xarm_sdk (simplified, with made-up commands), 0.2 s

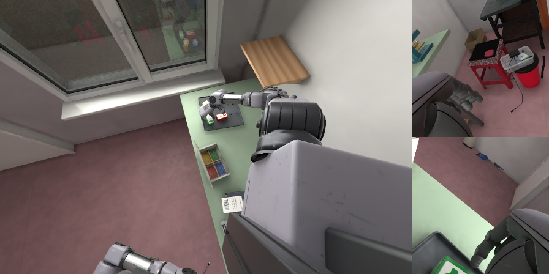R 303 -517 45, -3 -2 -100, 82 56 -3, 46, tips 24 -11 124, 22 60 125, 5 40 64, -11 40 66, -27 37 59. L 383 390 70, 8 4 -100, 92 -39 6, 96, tips 15 12 123, 26 -105 124, 5 -106 125, -16 -106 122, -40 -102 103. Base. Head -74 69. Camera 175 -54 924, 10 -35 -93, -96 -27 0
right.set_servo_cartesian([302.5, -517.2, 45.2, -178.0, -0.1, 124.4])
right.set_gripper_position(406)
right.move_thumb(24.0, -10.7, 123.6)
right.move_index(21.6, 59.9, 125.4)
right.move_middle(5.0, 40.3, 64.2)
right.move_ring(-11.3, 39.9, 65.9)
right.move_little(-27.0, 37.4, 59.4)
left.set_servo_cartesian([382.7, 390.5, 69.8, 176.3, -3.8, 67.5])
left.set_gripper_position(850)
left.move_thumb(15.0, 12.0, 123.1)
left.move_index(25.9, -105.4, 124.4)
left.move_middle(5.0, -106.2, 125.3)
left.move_ring(-16.1, -106.4, 121.7)
left.move_little(-39.7, -102.1, 103.2)
base.move(0.0, 0.0, 0.0)
head.move(-74.4, 68.8)

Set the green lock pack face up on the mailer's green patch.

right.set_servo_cartesian([302.4, -518.1, 42.3, -177.9, 0.0, 124.4])
right.set_gripper_position(404)
right.move_thumb(23.9, -11.0, 124.1)
right.move_index(22.0, 59.8, 125.4)
right.move_middle(5.0, 40.4, 64.2)
right.move_ring(-11.5, 39.9, 65.8)
right.move_little(-27.3, 37.5, 58.9)
left.set_servo_cartesian([382.8, 390.4, 70.0, 176.3, -3.8, 67.5])
base.move(0.2, 0.0, 0.0)
